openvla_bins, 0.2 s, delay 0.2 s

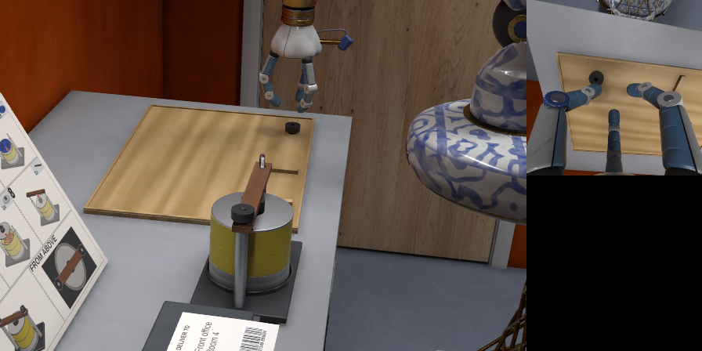R 55 -141 1596, -5 90 44, -49 36 -79, 42, tips 0 -29 147, 25 14 146, -25 14 146. Base. Camera 1459, 5 -90 -44

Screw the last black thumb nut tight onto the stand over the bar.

128 128 133 128 125 128 75 128 128 128 128 128 128 128 128 128 128 128 128
